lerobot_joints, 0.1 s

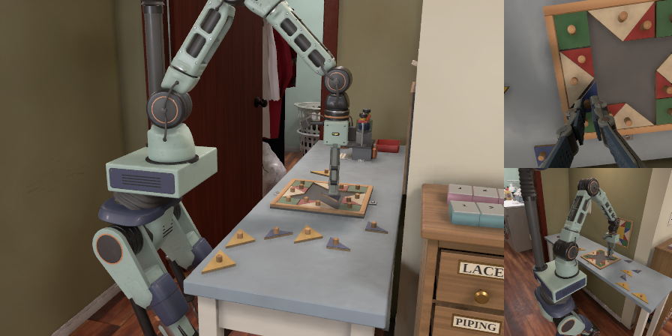R joints -13 26 -8 111 5 44 -6, 481 46 62, 0 0 -100, -13 99 0, 12. Torso joints 337. Base. Camera 668 -1214 461, -30 92 -27, 95 31 0
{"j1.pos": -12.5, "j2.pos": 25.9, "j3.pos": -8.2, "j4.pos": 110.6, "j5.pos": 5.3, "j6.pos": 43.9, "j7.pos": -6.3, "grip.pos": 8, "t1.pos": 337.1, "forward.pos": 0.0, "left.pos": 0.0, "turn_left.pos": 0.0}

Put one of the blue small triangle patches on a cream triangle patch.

{"j1.pos": -12.4, "j2.pos": 26.8, "j3.pos": -8.1, "j4.pos": 110.9, "j5.pos": 5.7, "j6.pos": 42.6, "j7.pos": -6.5, "grip.pos": 0, "t1.pos": 337.2, "forward.pos": 0.0, "left.pos": 0.0, "turn_left.pos": 0.0}
